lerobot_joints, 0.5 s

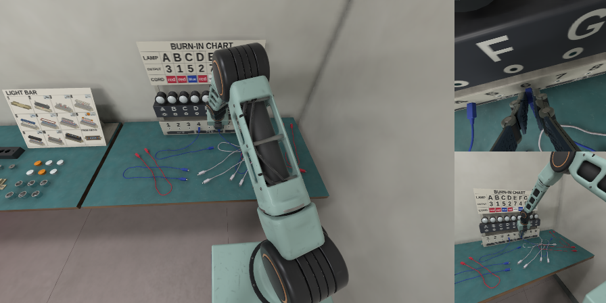R joints -17 50 -5 89 -21 13 35, 706 130 69, 49 -2 -87, -2 -100 1, 11. Torso joints 357. Camera -3 130 708, 64 -4 -77, -6 -100 0
{"j1.pos": -17.2, "j2.pos": 50.5, "j3.pos": -4.6, "j4.pos": 88.7, "j5.pos": -21.1, "j6.pos": 13.3, "j7.pos": 35.4, "grip.pos": 8, "t1.pos": 356.6}

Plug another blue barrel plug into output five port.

{"j1.pos": -17.7, "j2.pos": 50.2, "j3.pos": -5.1, "j4.pos": 89.3, "j5.pos": -21.2, "j6.pos": 12.6, "j7.pos": 35.8, "grip.pos": 22, "t1.pos": 356.6}
